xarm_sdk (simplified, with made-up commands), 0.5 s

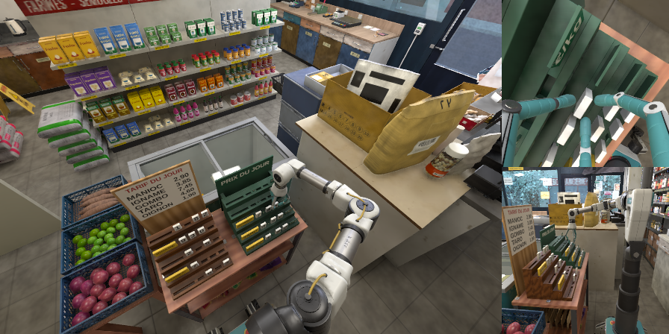R 492 -482 150, 4 0 -100, -100 0 -4, 30, tips 0 -22 200, 18 11 200, -18 10 200. Base. Camera 45 -52 1185, 56 -33 -76, -51 -86 0
arm.set_servo_cartesian([492.0, -482.0, 150.0, -177.7, 0.1, -90.1])
arm.set_gripper_position(144)
arm.move_thumb(0.0, -22.2, 199.9)
arm.move_index(17.8, 10.7, 200.2)
arm.move_middle(-17.8, 10.5, 200.0)
base.move(0.0, 0.0, 0.0)

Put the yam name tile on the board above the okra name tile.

arm.set_servo_cartesian([492.3, -383.4, 198.7, -177.2, -0.1, -90.1])
arm.set_gripper_position(136)
arm.move_thumb(0.0, -20.2, 199.4)
arm.move_index(17.7, 10.4, 199.8)
arm.move_middle(-18.6, 10.9, 199.9)
